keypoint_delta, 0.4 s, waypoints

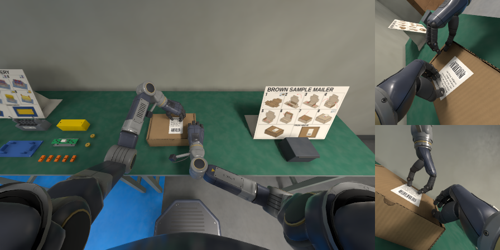R 20 549 386, -2 70 71, -2 -71 70, 12, tips 16 36 123, 21 63 125, 4 62 125, -13 63 121, -28 65 109. L -66 551 462, 3 99 16, -99 1 12, 30, tips 15 -25 124, 20 -71 125, 4 -70 125, -12 -73 122, -28 -75 109. Base. Head 0 53. Camera 646, 0 80 61, 100 0 0

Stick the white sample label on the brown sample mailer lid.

R501503500501505496501494506t498492502i500500500l500500500 L501505466492500499504500497t500504501i501499500m500498500r500500500l500500500 B500500500 E499500
